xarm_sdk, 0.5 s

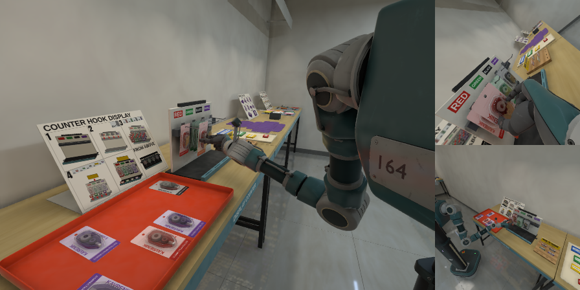R 225 -707 170, 82 -56 -7, -57 -82 -1, 23, tips 15 20 124, 15 73 125, 7 45 62, -10 42 56, -22 42 51. Base. Camera 327 156 400, -16 -94 -28, -99 17 2
arm.set_servo_cartesian([225.4, -706.9, 169.6, -175.2, -85.8, -39.2])
arm.set_gripper_position(208)
arm.move_thumb(14.9, 20.5, 124.0)
arm.move_index(14.7, 72.7, 125.3)
arm.move_middle(6.7, 45.1, 62.5)
arm.move_ring(-10.4, 42.2, 56.1)
arm.move_little(-22.0, 42.0, 50.6)
base.move(0.0, 0.0, 0.0)

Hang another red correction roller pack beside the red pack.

arm.set_servo_cartesian([238.3, -712.2, 160.5, -175.0, -85.8, -39.4])
arm.set_gripper_position(73)
arm.move_thumb(16.2, 40.2, 119.6)
arm.move_index(17.2, 53.4, 120.8)
arm.move_middle(6.7, 44.8, 62.9)
arm.move_ring(-10.6, 42.4, 56.0)
arm.move_little(-21.5, 41.6, 50.9)
base.move(0.1, 0.0, 0.0)
